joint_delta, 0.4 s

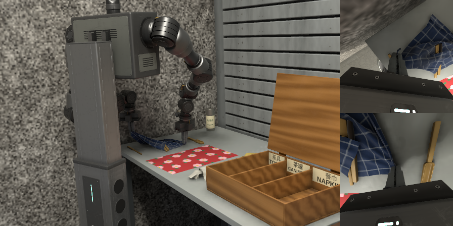R joints 61 0 -110 54 -51 -10 67, 504 -30 23, 3 12 -99, 98 -22 0, 2. L joints -9 8 -18 114 7 -98 34, 356 221 86, 10 4 -99, 38 -93 0, 3. Torso joints 945. Base. Camera -1256 -1229 639, 79 58 -21, 58 -81 -6

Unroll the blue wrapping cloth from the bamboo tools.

R498517508509503496509498 L514494500483498503495503 B500500500
